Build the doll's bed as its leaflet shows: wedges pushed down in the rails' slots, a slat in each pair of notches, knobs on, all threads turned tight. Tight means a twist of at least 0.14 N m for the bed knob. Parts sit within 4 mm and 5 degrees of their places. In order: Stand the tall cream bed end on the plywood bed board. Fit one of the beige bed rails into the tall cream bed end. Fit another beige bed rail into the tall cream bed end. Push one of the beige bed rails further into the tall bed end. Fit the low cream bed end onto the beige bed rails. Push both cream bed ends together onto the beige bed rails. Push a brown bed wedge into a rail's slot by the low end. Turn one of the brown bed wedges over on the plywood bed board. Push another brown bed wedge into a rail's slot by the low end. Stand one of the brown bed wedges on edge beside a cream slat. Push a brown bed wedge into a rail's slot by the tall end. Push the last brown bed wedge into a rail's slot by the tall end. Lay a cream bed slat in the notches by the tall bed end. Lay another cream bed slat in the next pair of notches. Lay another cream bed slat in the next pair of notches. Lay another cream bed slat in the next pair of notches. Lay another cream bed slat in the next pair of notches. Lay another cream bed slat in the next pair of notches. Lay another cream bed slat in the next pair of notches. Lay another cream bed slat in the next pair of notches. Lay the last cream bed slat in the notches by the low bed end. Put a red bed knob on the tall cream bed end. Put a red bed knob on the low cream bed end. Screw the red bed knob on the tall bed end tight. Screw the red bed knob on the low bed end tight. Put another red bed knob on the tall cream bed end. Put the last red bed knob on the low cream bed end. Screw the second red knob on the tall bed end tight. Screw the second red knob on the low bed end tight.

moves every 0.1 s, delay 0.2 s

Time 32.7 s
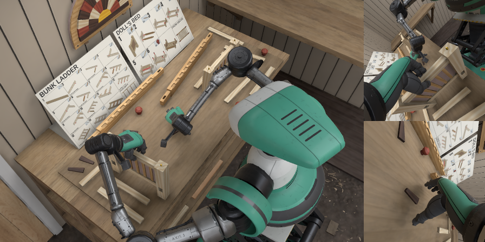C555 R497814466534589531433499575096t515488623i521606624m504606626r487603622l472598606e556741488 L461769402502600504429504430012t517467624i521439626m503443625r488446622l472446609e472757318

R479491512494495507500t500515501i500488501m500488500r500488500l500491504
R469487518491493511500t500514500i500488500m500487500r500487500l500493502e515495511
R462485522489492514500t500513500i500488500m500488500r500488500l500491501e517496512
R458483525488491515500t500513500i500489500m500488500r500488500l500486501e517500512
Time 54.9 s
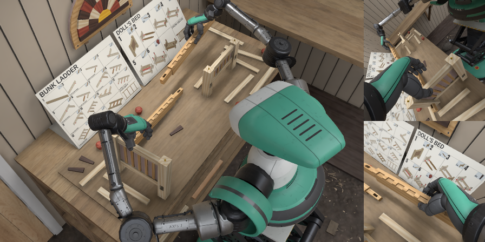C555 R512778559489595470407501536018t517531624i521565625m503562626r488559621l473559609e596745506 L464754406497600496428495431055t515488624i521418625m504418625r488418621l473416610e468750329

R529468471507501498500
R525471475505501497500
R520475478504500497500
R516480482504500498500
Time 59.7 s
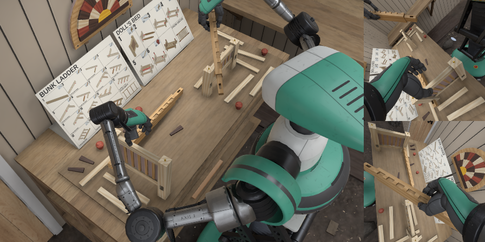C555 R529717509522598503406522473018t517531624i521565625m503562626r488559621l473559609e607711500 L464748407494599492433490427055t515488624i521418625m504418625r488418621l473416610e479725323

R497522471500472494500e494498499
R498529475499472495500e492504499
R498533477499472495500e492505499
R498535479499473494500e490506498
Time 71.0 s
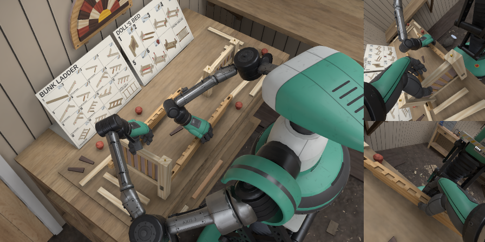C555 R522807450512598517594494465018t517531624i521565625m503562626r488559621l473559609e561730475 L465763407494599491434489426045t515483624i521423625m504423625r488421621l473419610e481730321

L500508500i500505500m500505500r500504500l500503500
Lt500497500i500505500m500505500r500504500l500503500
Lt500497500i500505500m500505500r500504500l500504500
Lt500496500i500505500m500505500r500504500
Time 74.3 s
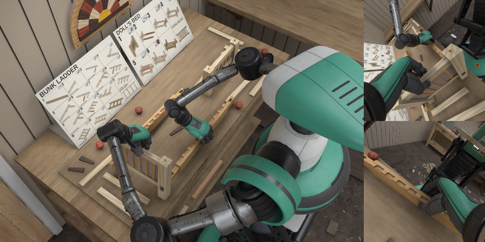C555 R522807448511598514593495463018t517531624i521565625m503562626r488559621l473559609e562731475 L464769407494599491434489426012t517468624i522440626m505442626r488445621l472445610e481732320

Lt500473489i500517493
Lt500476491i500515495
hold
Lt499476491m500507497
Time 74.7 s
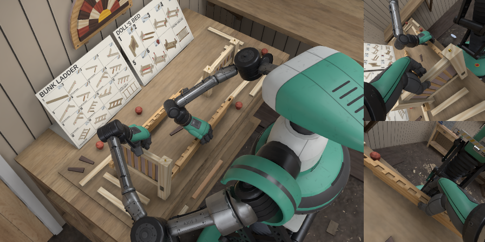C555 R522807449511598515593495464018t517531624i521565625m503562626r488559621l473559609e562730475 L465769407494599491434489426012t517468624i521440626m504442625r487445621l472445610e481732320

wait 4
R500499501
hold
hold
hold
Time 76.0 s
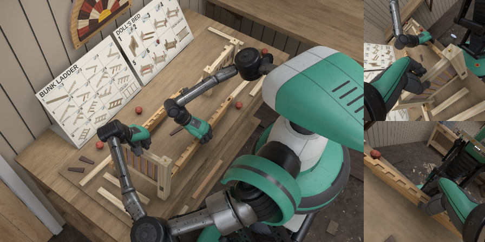C555 R521808449510599513594495465018t517531624i521565625m503562626r488559621l473559609e562731475 L464769407494599491434489426012t516468624i521440626m504442626r487444621l472445610e481732320

hold
hold
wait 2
R501499500498500501500
R501498500497500502500
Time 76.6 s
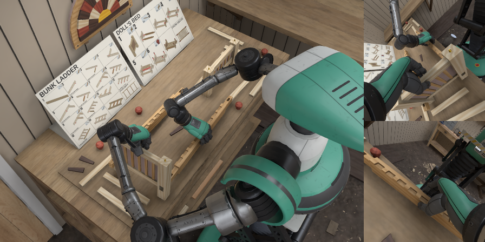C555 R521808449509599511594495466018t517531624i521565625m503562626r488559621l473559609e562731475 L464769407494599491434489426012t516469624i521440626m504442625r488445621l472445610e481732320

R501498500497499502500
R501499500497499502500
hold
hold
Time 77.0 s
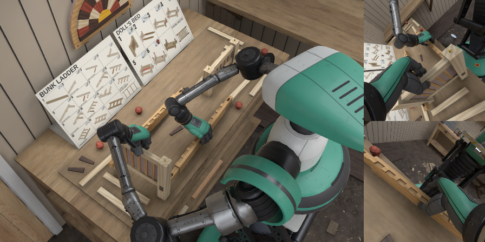C555 R521808448508599509594496466018t517531624i521565625m503562626r488559621l473559609e564731476 L464769407494599491434489426012t516469624i521440626m504442625r488445621l472445610e481732320

hold
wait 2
R501498500498501501500
R501497500497501501500
R501497500497500501500
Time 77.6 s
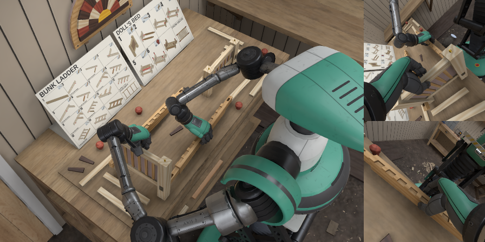C555 R521808448507600507594496467018t517531624i521565625m503562626r488559621l473559609e564731477 L464769407494599491434489426012t516469624i521440626m504442625r488445621l472445610e481732320

R501498500498500501500
hold
hold
hold
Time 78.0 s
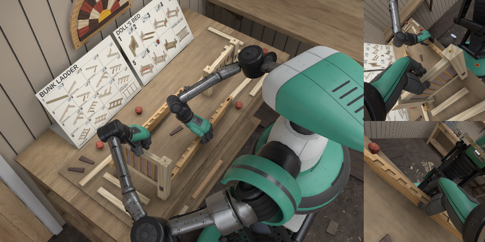C555 R521808448505600504594496466018t517531624i521565625m503562626r488559621l473559609e566731478 L465769407494599491434489426012t516469624i521440626m504442625r488445621l472445610e481732320

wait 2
R500499500498501501500
hold
R500499500498501501500
R500499500498501501500e501497502
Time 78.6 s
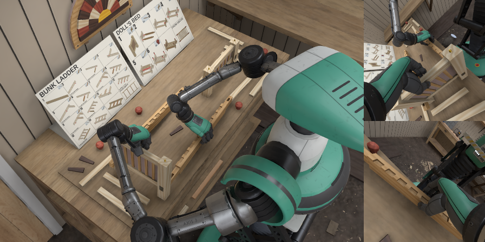C555 R521808448505600502594496465018t517531624i521565625m503562626r488559621l473559609e566731479 L464769407494599491434489426012t516469624i521440626m504442625r488445621l472445610e481732320

Lt497476491i500514495
R500499500
hold
Lt498474490i499515494
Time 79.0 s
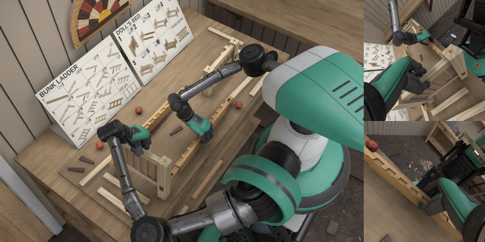C555 R521808448504600501593497465018t517531624i521565625m503562626r488559621l473559609e566730479 L464769407494599491434489426012t516469624i521440626m504442625r488445621l472445610e481732320

Lt498471488i499517493m501508496
Lt499468485i499518492m501509495
Lt499466485i498519492m501510496r501505498
hold
Lt499467485
R501500500498500501500
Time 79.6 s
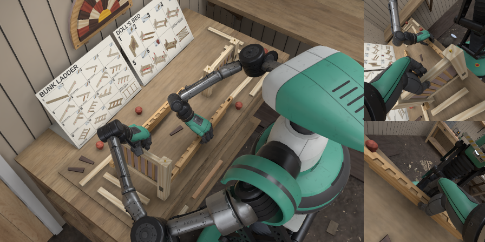C555 R521808448504600501593496465018t517531624i521565625m503562626r488559621l473559609e566730479 L465769407494599491434489426012t516468624i522440626m504442625r488444621l472445610e482732320

R501500500497501502500 Lt499470487i501518493r500505498
R501500500497501502500 Lt498475490i501515494m500508496r500504498
Lt498477491
R500499499 Lt498475490
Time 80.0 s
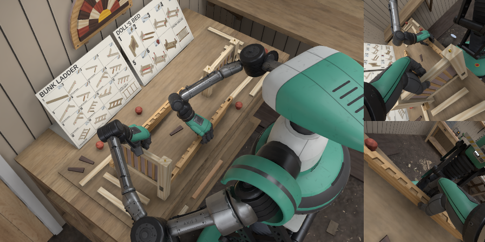C555 R522808448503600499593497464018t517531624i521565625m503562626r488559621l473559609e567731480 L465769407494599491434489426012t515468624i520440626m504442626r488444621l472445610e481732320

Lt498476491i500514495
Lt498473489i500516494
Lt498474490i499515495
Lt498473489i499516494
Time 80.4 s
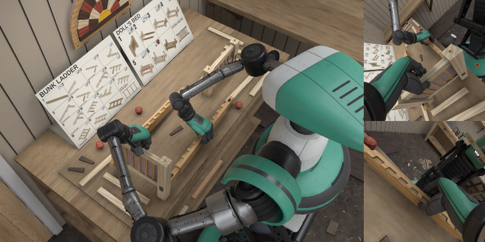C555 R522808448502600497593497464018t517531624i521565625m503562626r488559621l473559609e568731480 L465769407494599491434489426012t515468624i521440626m504442625r488444621l472445610e482732320

Lt499470487i498518493m500509496
Lt500467485i499519492m501510495r501505498
Lt499470487i499518493m501509496r501504498
R500499500499500501500 Lt499472488i499517493
R500499500498501501500 Lt498475490i499515494m500508496
R501499500497501502500 Lt498472488i498516493m500509496
R501499500497500502500 Lt498473489i499516494m500508496r500503498
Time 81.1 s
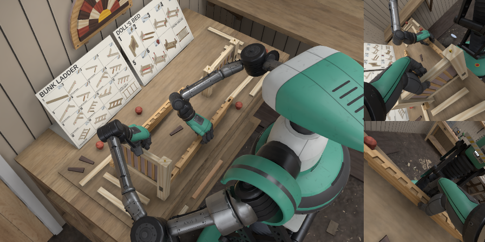C555 R522808448502600497593497464018t517531624i521565625m503562626r488559621l473559609e568731481 L464769407494599491434489426012t516468624i522440626m505442626r488444621l472445610e481732320

R501499500497500501500 Lt498477491i499514495m500507497
Lr500503499
Lr500502499
hold
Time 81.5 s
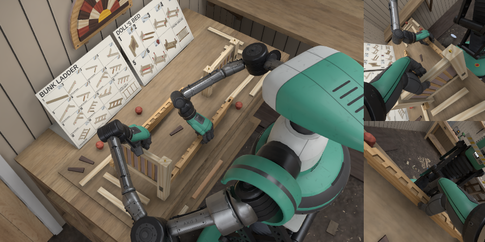C555 R522808448500600493593498464018t517531624i521565625m503562626r488559621l473559609e570731482 L465769407494599491434489426012t515468624i520440626m504442626r488444621l472445610e481732320

Lt499473489i500516494m501509496r500503499
Lt498477491i500514494m501508496
hold
Lt498475490i499515494
Lt499472488i499517494m500509496r501504498
R500499500499500501500 Lt500467485i499519492m500510495
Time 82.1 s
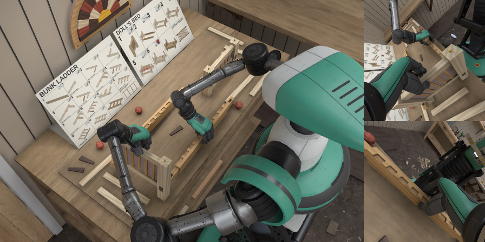C555 R522808448500600493593498464018t517531624i521565625m503562626r488559621l473559609e570731482 L465769407494599491434489426012t515468624i521440625m504442625r487444621l472445610e482732320

R500499501498500502500
R500499501497500502500
R500499501497499502500
R500500500498499502500
hold
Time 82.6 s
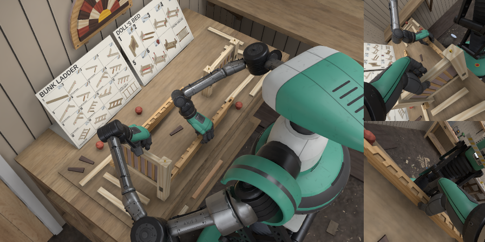C555 R522808448498600491593498464018t517531624i521565625m503562626r488559621l473559609e571731482 L464769407494599491434489426012t516468624i523440626m503442625r488444621l472445610e482732320

R500499500
R500498500499500500500
hold
hold
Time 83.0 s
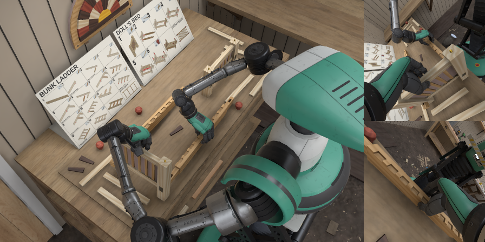C555 R522808448497599489593499464018t517531624i521565625m503562626r488559621l473559609e571731483 L465769407494599491434489426012t516468624i523440626m503442625r488444621l472445610e482732320

hold
R501500499498500501500
R502500499497501502500
R502499499496501502500 Li497519492l501500499
R501499500497500502500
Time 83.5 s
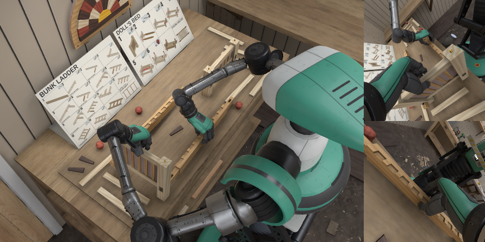C555 R522808447496599487593499464018t517531624i521565625m503562626r488559621l473559609e572732483 L464769407494599491434489426012t516468624i523440626m503442625r488444621l472445610e482732320

R501499500
Lt499474489i498516494m502508496r500502499
Lt498475490i499515494
Lt499472488i499517493m501509496r500503499
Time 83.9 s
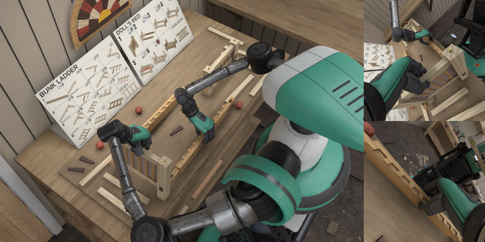C555 R522808447494599484593500464018t517531624i521565625m503562626r488559621l473559609e574732484 L465769407494599491434489426012t515468624i521440626m503442625r488444621l473445609e482732320

Lt500469486i499519492m500510495
Lt500467485i498520492
Lm501511495
Lt499474490i500516494m501509496
R500499500499500500500 Lt498478492i501515495m501508497
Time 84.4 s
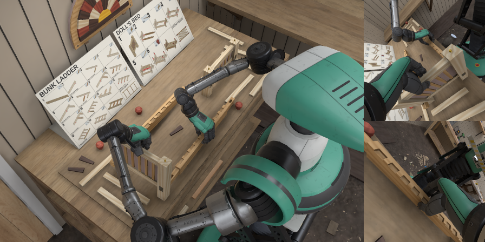C555 R522808447494599484593500464018t517531624i521565625m503562626r488559621l473559609e574732484 L465769407494599491434489426012t515468624i520440626m504442625r488444621l473445609e481732320

R499499500498500501500
R499499501497500501500 Lt499475490i500515494
R500499502496500501500 Lt499471488i500517493m500509496
R500499502497500501500 Lt500468486i500519492m501510495
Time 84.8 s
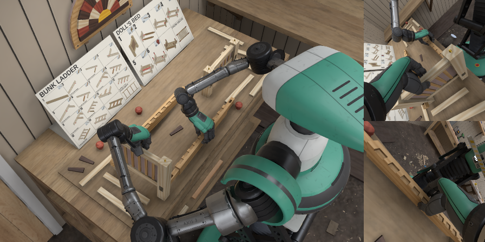C555 R522808447494598483593500464018t518531624i521565625m503562626r488559621l473559609e574732484 L465769407494599491434489426012t515468624i520440626m504442626r488444621l473445609e481732320

Lt500467485
Lr500504499
hold
hold
hold
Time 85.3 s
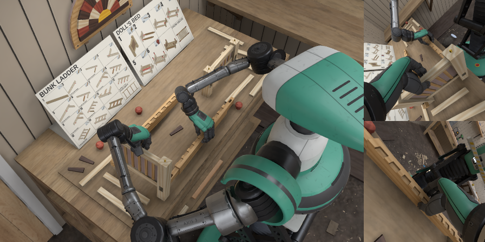C555 R522808447493598480593499464018t518531624i521565625m503562626r488559621l473559609e575732485 L464769407494599491434489426012t515468624i521440626m505442625r487444621l473445609e481732320

R500500500498500502500
R500500501496500503500 Lr501505498
R501499501496500502500
R501499500497499502500
hold
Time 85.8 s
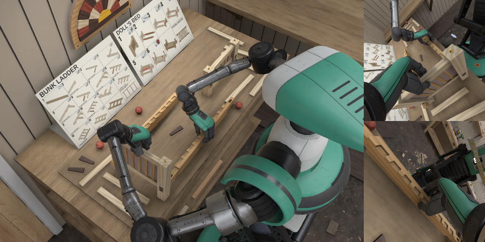C555 R522808447491597477593500464018t518531624i521565625m503562626r488559621l473559609e576733485 L465769407494599492434489426012t516468624i521440626m505442625r487444621l473445609e482732320

hold
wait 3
R500499501498500501500
R500498501496500502500
R501498501496500502500
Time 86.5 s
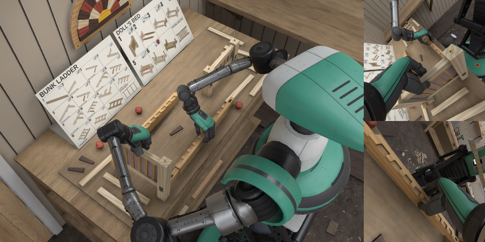C555 R522808447490596475594501465018t518531624i521565625m503562626r488559621l473559609e577733486 L465769407494599492434489426012t516468624i521440626m505442625r488444621l473445609e482732320

R501499500497500502500
hold
hold
hold
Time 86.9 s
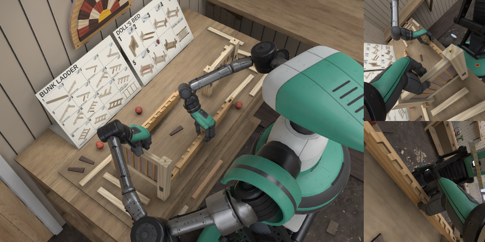C555 R522808447487595471594502465018t518531624i521565625m503562626r488559621l473559609e579733487 L465769407494599492434489426012t516468624i521440626m505442625r488444621l473445609e482732320

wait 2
R500499501498500501500
R500499501497500502500
R501500501497500502500
R501500501497500502500
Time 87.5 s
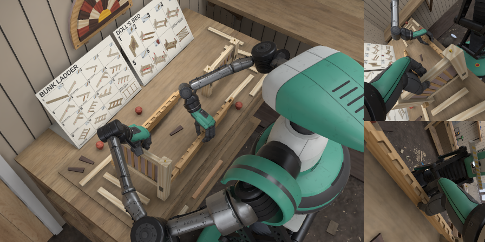C555 R522808447486594469593502464018t518531624i521565625m503562626r488559621l473559609e579733487 L465769407494599492434489426012t516468624i521440626m505442625r488444621l473445609e482732320

hold
hold
hold
hold
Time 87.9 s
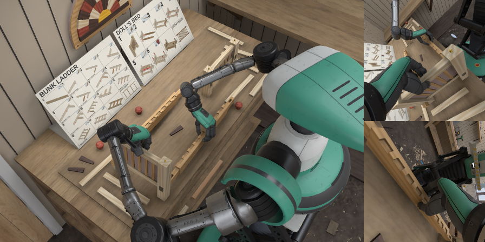C555 R522808448484593466593503464018t518531624i521565625m503562626r488559621l473559609e581734487 L465769407494599492434489426012t516468624i521440626m505442625r488444621l473445609e482732320

hold
R500499500498500501500
R500499501497500502500
R500499501497500502500
R501499500497500502500e502497503
R501499500e500498502
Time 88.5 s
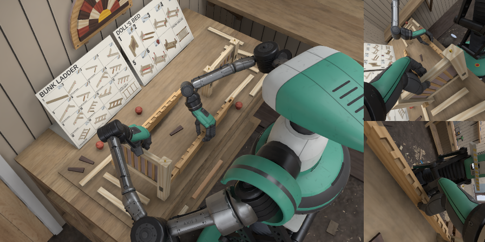C555 R522808448483592464593503464018t518531624i521565625m503562626r488559621l473559609e581734488 L465769407494599492434489426012t516468624i521440626m505442625r488444621l473445609e482732320

hold
hold
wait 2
R500499500498500501500
R500499501497500502500
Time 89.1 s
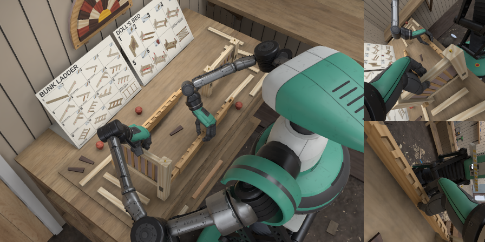C555 R522808448482591462593504464018t518531624i521565625m503562626r488559621l473559609e582734488 L465769407494599492434489426012t516468624i521440626m505442625r488444621l473445609e481732320

R501499501497501502500
R501499500497501502500
R501500500498500501500
hold
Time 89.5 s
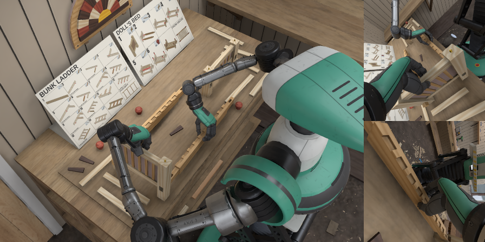C555 R522808448480589460593504464018t518531624i521565625m503562626r488559621l473559609e583734489 L465769407494599492434489426012t516468624i521440626m505442625r488444621l473445609e481732320

R500499500
hold
hold
hold
R500499500498500502500
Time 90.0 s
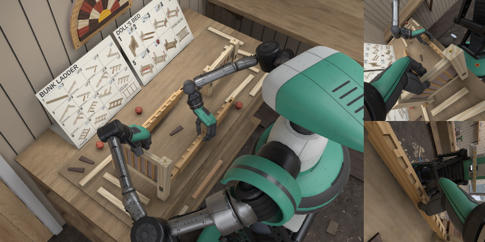C555 R522808448480589458593504464018t518531624i521565625m503562626r488559621l473559609e583734489 L465769407494599492434489426012t516468624i521440626m505442625r488444621l473445609e481732320

R501500501497500503500
R501500501496499502500
R500499500497499501500
hold
hold
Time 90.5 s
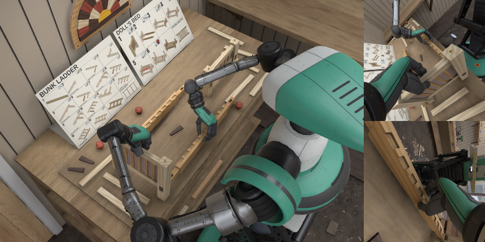C555 R523808448478587455593505464018t518531624i521565625m503562626r488559621l473559609e585735489 L465769407494599492434489426012t516468624i521440626m505442625r488444621l473445609e481732320

hold
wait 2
R500499501498500502500
R500500501496500503500
R501500501496500503500
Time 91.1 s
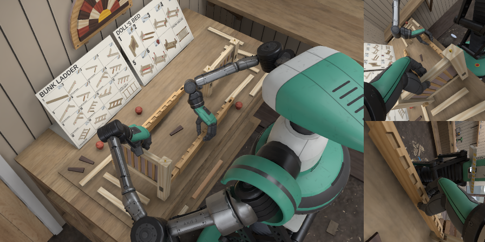C555 R522808448477586454593505464018t518531624i521565625m503562626r488559621l473559609e585735489 L465769407494599491434489426012t516468624i521440626m505442625r488444621l473445609e481732320

hold
hold
hold
hold
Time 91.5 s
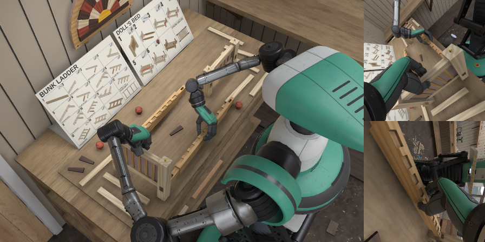C555 R522808448475583451593507464018t518531624i521565625m503562626r488559621l473559609e586736489 L465769407494599491434489426012t516468624i521440626m505442625r488444621l473445609e481732320

Lt500467485m499510495r501506497
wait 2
R499500501497500502500 Lt499470487i499517493m501508496r501504498
R499501501496499503500 Lt498477492i499514495m501506498
R500501501496499502500 Lr500503499
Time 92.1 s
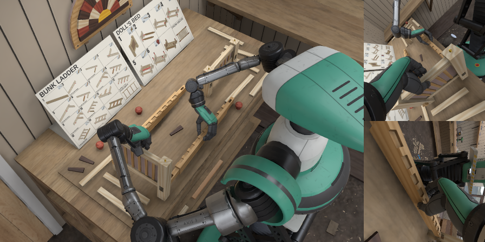C555 R522808448475583450593507464018t518531624i521565625m503562626r488559621l473559609e586736489 L464769407494599491434489426012t516468624i521440626m503442625r488445621l473445609e481732320

R500499501497500501500 Lt498473489i499515494m501507497
R499499501498500501500 Lt499470487i499517493m501508496r500504498
Lt500467485i499519492m501510496r501505498
Lm500510495
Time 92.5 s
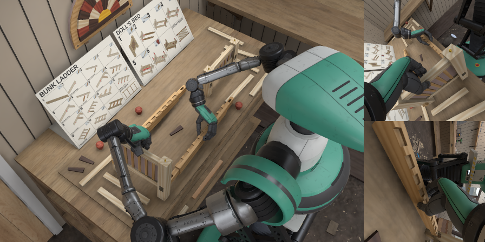C555 R522808448473580446593507464018t518531624i521565625m503562626r488559621l473559609e587737489 L465769407494599491434489426012t516468624i521440626m504442626r488444621l473445609e481732320

hold
hold
Lt503468486i498514495
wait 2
Lt501468486
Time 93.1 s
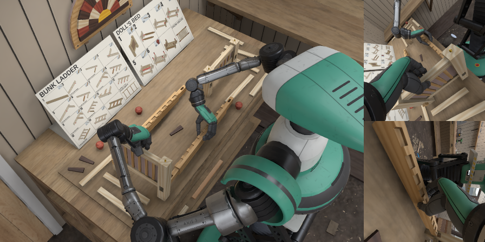C555 R522808448473580446593508464018t518531624i521565625m503562626r488559621l473559609e587737489 L465769407494599491434489426012t516468624i521440626m503442625r488444621l473445609e481732320

hold
Lt500468485
hold
hold
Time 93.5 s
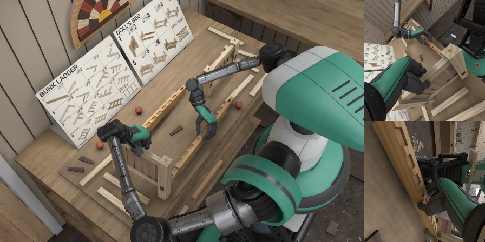C555 R522808448473580446593508464018t518531624i521565625m503562626r488559621l473559609e587737489 L464769407494599491434489426012t517468624i521440626m503442625r488444621l473445609e481732320

hold
L500501500
R500498500 L499502499
R500495499500500500500 L498503497501500499500
R500493499501500499500 L497504496502500499500
R499491499 L496504494503500498500
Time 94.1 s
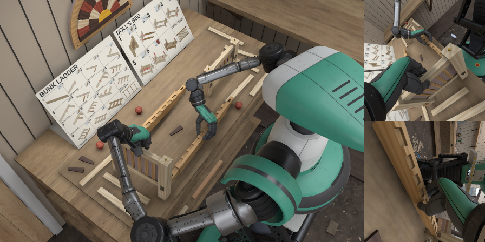C555 R522808448473580446593508464018t518531624i521565625m503562626r488559621l473559609e587737489 L464769407494599492434490426012t516467624i521439626m503442625r488444621l473445609e481732320

R498489498502499499500 L495504492503500498500
R498487498 L494504492503500497500
R498488498502500499500 L494504491503500497500
R498490498 L494504491503500498500
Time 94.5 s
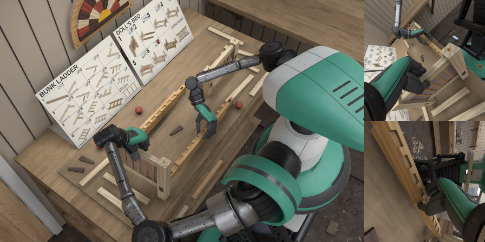C555 R522804447474581448593507465018t518531624i521565625m503562626r488559621l473559609e587735490 L463769405496600497433495426011t516467624i521439626m503442625r488444621l473445609e482733318

R498492498501500499500e497493502 L495504492503500498500
R499494499 L496504494
R499497499 L498504495501499499500
L499504497
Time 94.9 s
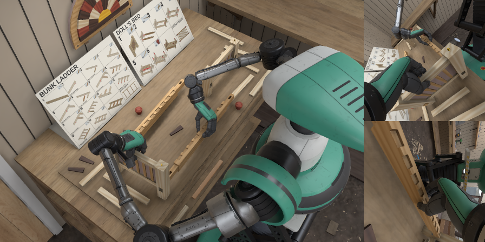C555 R521801447475583450593507465018t518531624i521565625m503562626r488559621l473559609e586733490 L461769402499600502433501426012t516467624i521439626m503442625r488444621l473445609e483733315

hold
hold
hold
hold
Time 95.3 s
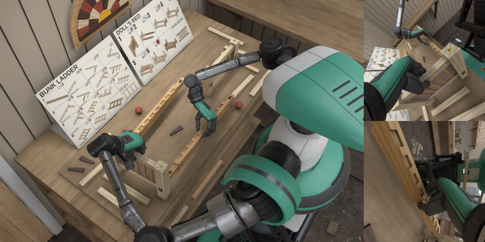C555 R521800447475583450593507465018t518531624i521565625m503562626r488559621l473559609e586733491 L461769402500600503433502425012t516467624i521439626m503442625r488444621l473445609e484733314

hold
hold
hold
hold
